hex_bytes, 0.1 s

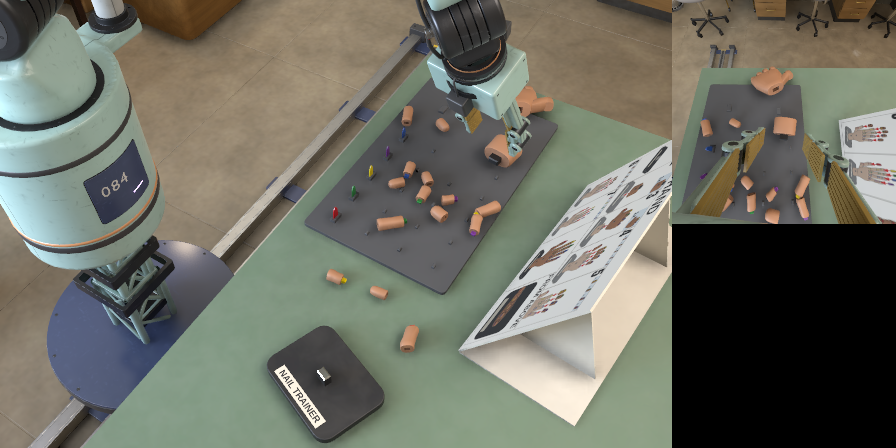R 231 856 887, 27 91 31, 74 1 -68, 75. Base. Camera 968, -4 78 63, 100 5 0

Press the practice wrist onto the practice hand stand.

8168008258078167ED929800800800
